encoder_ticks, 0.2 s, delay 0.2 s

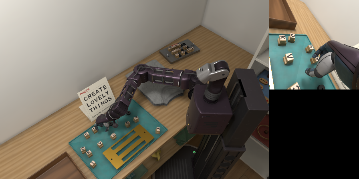R joints 82 23 -90 95 45 -75 89, 577 5 80, 5 15 -99, 99 -14 3, 21, tips 13 16 104, 13 63 106, 5 36 62, -9 34 55, -18 33 50. Torso joints 593. Base. Camera 384 696 1246, 1 -65 -76, -100 -3 1
2983,2313,1028,3132,2555,1189,3058,21,13,16,104,13,63,106,5,36,62,-9,34,55,-18,33,50,593,0,0,2048

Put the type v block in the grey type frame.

3057,2144,900,2985,2617,1107,3427,21,13,16,104,13,63,106,5,36,62,-9,34,55,-18,33,50,595,0,0,2048
